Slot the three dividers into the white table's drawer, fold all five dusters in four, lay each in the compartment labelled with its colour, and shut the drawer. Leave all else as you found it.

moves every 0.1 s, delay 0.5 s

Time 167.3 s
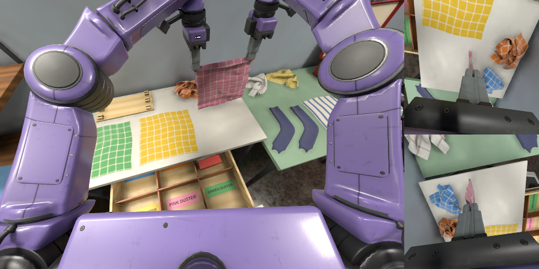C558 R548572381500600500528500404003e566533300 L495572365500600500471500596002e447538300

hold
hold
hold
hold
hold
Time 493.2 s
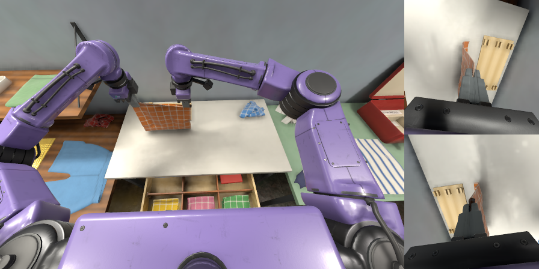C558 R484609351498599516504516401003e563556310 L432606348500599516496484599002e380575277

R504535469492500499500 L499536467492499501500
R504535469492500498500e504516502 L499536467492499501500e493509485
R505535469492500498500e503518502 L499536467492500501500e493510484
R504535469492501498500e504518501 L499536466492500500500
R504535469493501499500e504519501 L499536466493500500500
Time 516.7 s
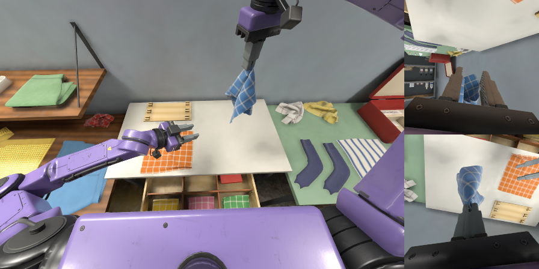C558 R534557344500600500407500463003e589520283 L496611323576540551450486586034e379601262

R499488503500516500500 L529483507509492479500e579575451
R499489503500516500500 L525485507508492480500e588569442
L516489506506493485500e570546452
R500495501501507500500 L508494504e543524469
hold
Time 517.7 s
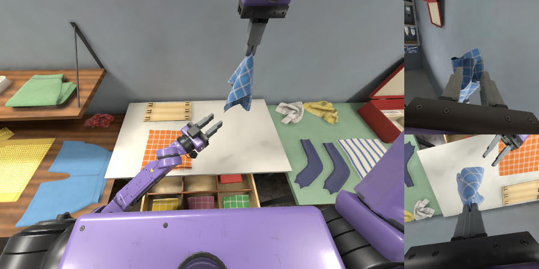C558 R534550346500600500400500499003e582516282 L515599328575490566434499575034e414639244

hold
hold
hold
hold
hold
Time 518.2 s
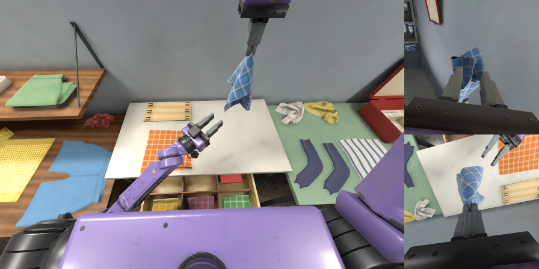C558 R534549346500600501400500500003e583516281 L516599328574489567433500574034e416640243

hold
hold
hold
hold
hold
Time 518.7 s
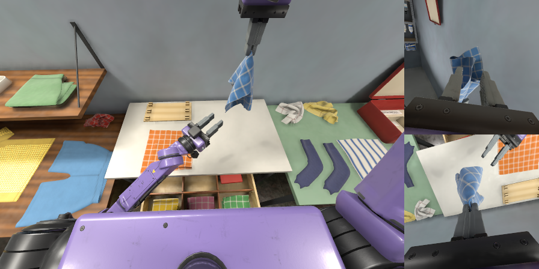C558 R534549346500600501400500500003e583516281 L516599328574489567433500574034e416640243

hold
hold
hold
hold
hold
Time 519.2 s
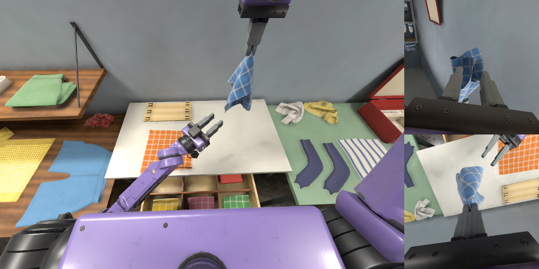C558 R534549346500600501400500500003e583516281 L516599328574489567433500574034e416640243

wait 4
L504499505e509503502
L509498510e518505505
L513497514e525506507
L515497515e528506507
L515497516
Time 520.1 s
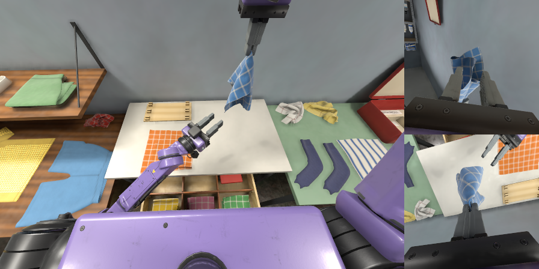C558 R534549346500600501400500500003e583516281 L516599328574489567433500574034e416640243

L515496516
L514497516
L514497516
L515497516
L514497515
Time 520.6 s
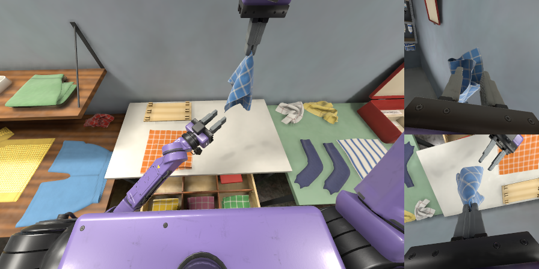C558 R534549346500600501400500500003e583516281 L520598333574489567433500574034e424642245

L511498511
hold
hold
L500499500500500500493
hold
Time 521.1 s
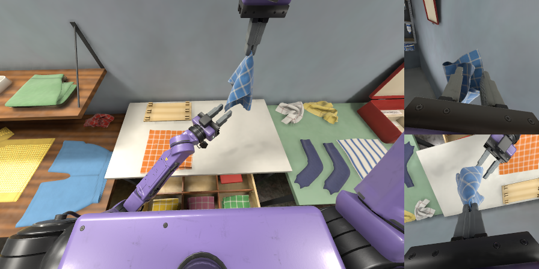C558 R534549346500600501400500500003e583516281 L526597339574489567433500574034e431642251

hold
L500500500
L500500500500500500493
hold
L500500500500500500492
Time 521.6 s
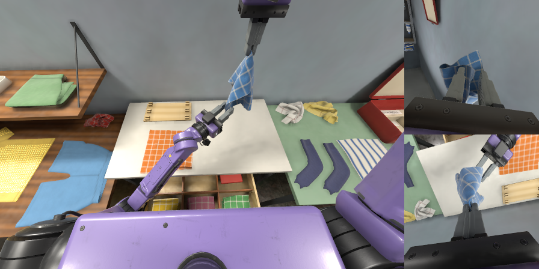C558 R534549346500600501400500500003e583516281 L527596341574489567433500574027e433642253

hold
L500500501500500500487
hold
hold
L500500500
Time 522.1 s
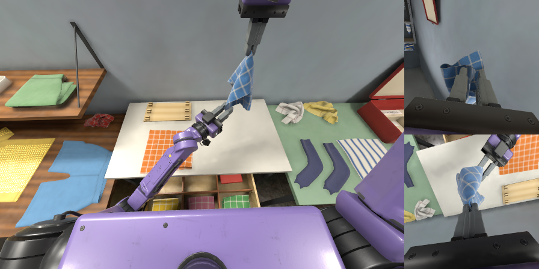C558 R534549346500600501400500500003e583516281 L527596341574489567433500574012e433641253

hold
hold
hold
hold
R501503500500497500500 L492494499495503505500
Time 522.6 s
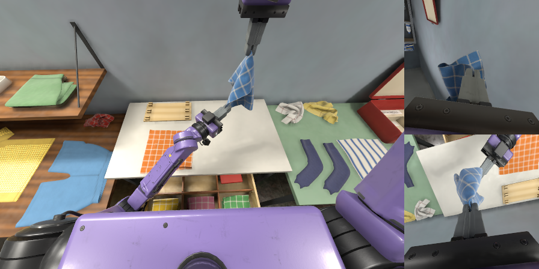C558 R534549346500600501400500500003e583516281 L527596341574489567433500574002e433641253

R502507500500493500500 L484489499491505510500
R502510500500490500500 L479484498488508515500
R502512500499488500500 L480483497487509517500e464472551
R503512500499488500500 L482482497487510518500e461461558
R504512500500488500500 L484481497487510518500e459451561
R504511500500488500500 L485482498487510519500e461442559
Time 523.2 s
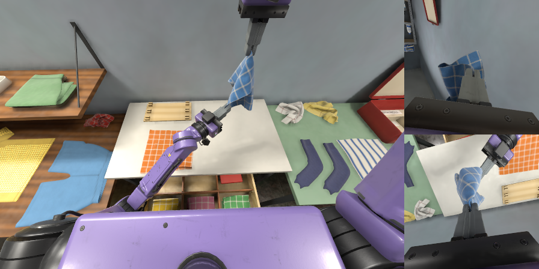C558 R534550346500600501400500497003e583516282 L526595341575494565434500576002e430640256

R503511500500488500500 L486482498487509519500e464436555
R503511499500488500500 L486482498488509520500e468432549
R503511500500488500500 L486482498488509520500e473429543
R504512500500488500500 L487481498489510520500e479428536
R504512500500488500500 L488481498489510520500e484429530
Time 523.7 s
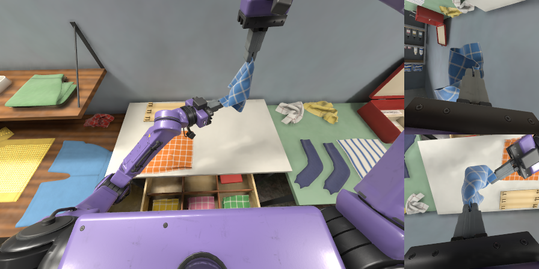C558 R535555346500600500402500481003e587519283 L519589340581522554444500583002e416626276

R504511500500488500500 L488481499490510520500e491431525
R503512499500488500500 L488481499490509520500
R504511499500488500500 L488481498491509521500
R503511499500488500500 L489481497491510521500
R504511500500488500500 L490481497492510521500
